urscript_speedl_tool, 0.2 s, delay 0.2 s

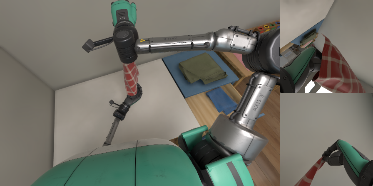R -92 276 481, -8 67 74, -8 -74 67, 0, tips 15 43 124, 22 51 126, 8 51 125, -13 47 122, -28 49 109. L -87 675 469, 36 -84 41, -55 -54 -64, 0, tips 16 -43 125, 22 -51 126, 4 -48 126, -12 -47 122, -28 -49 109. Base. Camera 1714, -8 86 51, 100 9 0

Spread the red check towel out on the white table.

speedl(in_tool([-0.012, -0.012, 0.013, 0.00, 0.00, 0.00]), a=5) # right
rq_move(254) # right
set_thumb([0.000, 0.000, 0.000]) # right
set_index([0.000, 0.000, 0.000]) # right
set_middle([0.000, 0.000, 0.000]) # right
set_ring([0.000, 0.000, 0.000]) # right
set_little([0.000, 0.000, 0.000]) # right
speedl(in_tool([-0.060, 0.059, -0.017, 0.34, -0.01, 0.00]), a=5) # left
rq_move(255) # left
set_thumb([0.000, 0.000, 0.000]) # left
set_index([0.000, 0.000, 0.000]) # left
set_middle([0.000, 0.000, 0.000]) # left
set_ring([0.000, 0.000, 0.000]) # left
set_little([0.000, 0.000, 0.000]) # left
set_base([0.000, 0.000, 0.00])
